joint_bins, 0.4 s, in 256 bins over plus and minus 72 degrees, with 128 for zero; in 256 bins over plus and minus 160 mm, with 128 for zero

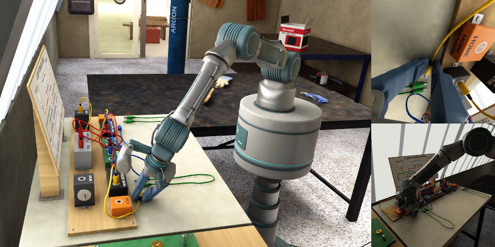R joints -46 65 66 -33 47 161, 604 443 16, 35 -21 -91, 93 -1 36, 13. Torso joints 250. Base. Camera 630 1396 655, -15 -91 -38, -99 13 7

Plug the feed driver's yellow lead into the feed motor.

128 128 128 128 128 127 0 128 128 128 128
